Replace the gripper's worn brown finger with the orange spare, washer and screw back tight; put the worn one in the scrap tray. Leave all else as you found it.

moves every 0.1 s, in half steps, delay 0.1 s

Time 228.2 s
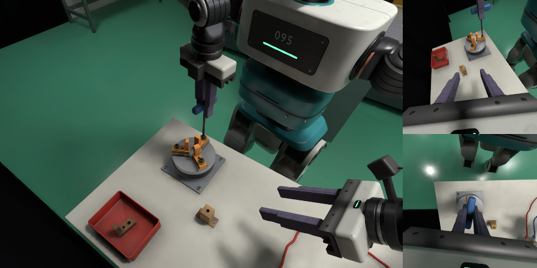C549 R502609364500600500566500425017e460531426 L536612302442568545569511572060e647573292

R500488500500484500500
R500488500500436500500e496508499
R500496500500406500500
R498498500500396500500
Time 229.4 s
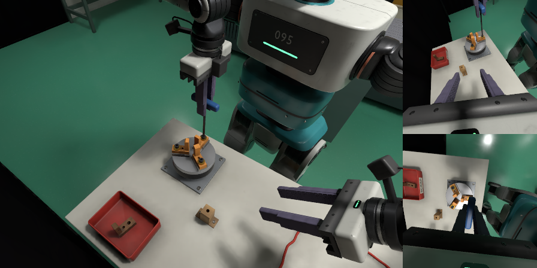C549 R502607364500600500553500585017e455543423 L536612302442568545569511572060e647573292

R500512500500480502500
R500510500
R500504500500500500500
hold
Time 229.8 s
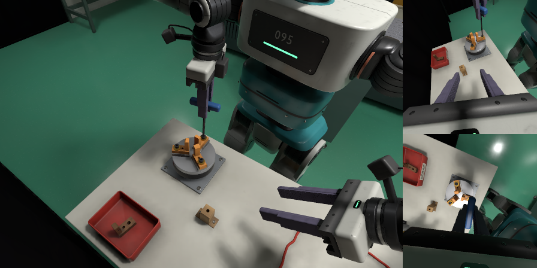C549 R502609364500600500537500593017e455545423 L536612302442568545569511572060e647573292

hold
R500500500500532500500
R500500500500562500500
R500500500500572500500
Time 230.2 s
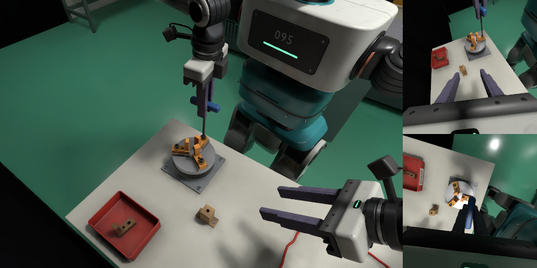C549 R502609364500600500552500585017e455544423 L536612302442568545569511572060e647573292

R500500500500572500500
R500500500500570500500
R500500500500566500500e507480505
R500500500500540500500
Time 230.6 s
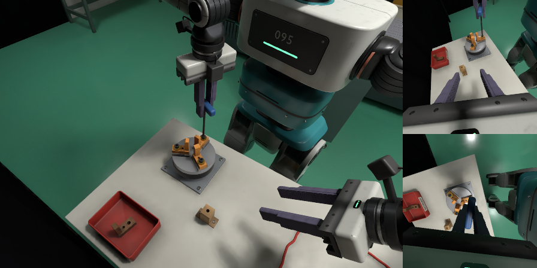C549 R502609364500600500589500546017e456541424 L536612302442568545569511572060e647573292

hold
R500500500500502500500
hold
hold
R500500500500512500500
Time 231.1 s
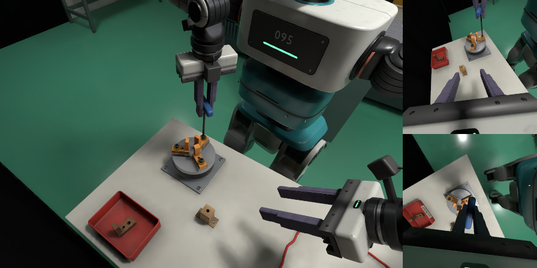C549 R502609364500600500594500535017e456540424 L536612302442568545569511572060e647573292

R500500500500526500500
R502500500500530500500
R502500500500530500500
R500500500500530500500
